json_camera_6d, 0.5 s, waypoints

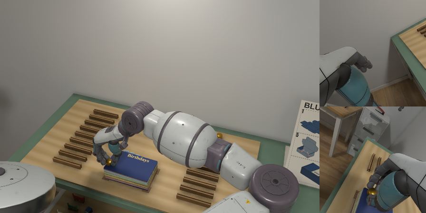R -180 192 1225, 0 80 60, -91 -26 34, 13, tips 21 42 153, 34 76 154, 9 76 154. L -714 -13 1235, -1 80 60, -21 59 -78, 119, tips 21 13 152, 30 -130 154, 6 -130 154. Base. Camera 985, 1 -80 -61
{"right": {"position": [-0.180, 0.192, 1.225], "rotation": [-0.425, 0.546, -0.722, -0.905, -0.258, 0.337], "gripper": 0.013, "thumb": [0.021, 0.042, 0.153], "index": [0.034, 0.076, 0.154], "middle": [0.009, 0.076, 0.154]}, "left": {"position": [-0.714, -0.013, 1.235], "rotation": [0.978, 0.131, -0.162, -0.208, 0.591, -0.780], "gripper": 0.119, "thumb": [0.021, 0.013, 0.152], "index": [0.030, -0.130, 0.154], "middle": [0.006, -0.130, 0.154]}, "base": [0.000, 0.000, 0.000]}

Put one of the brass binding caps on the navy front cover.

{"right": {"position": [-0.178, 0.194, 1.230], "rotation": [-0.424, 0.545, -0.723, -0.906, -0.257, 0.337], "gripper": 0.000, "thumb": [0.023, 0.065, 0.145], "index": [0.032, 0.064, 0.151], "middle": [0.008, 0.065, 0.149]}, "left": {"position": [-0.714, -0.013, 1.235], "rotation": [0.978, 0.131, -0.162, -0.209, 0.591, -0.780], "gripper": 0.119, "thumb": [0.021, 0.013, 0.152], "index": [0.030, -0.130, 0.154], "middle": [0.006, -0.130, 0.154]}, "base": [0.000, 0.000, 0.000]}
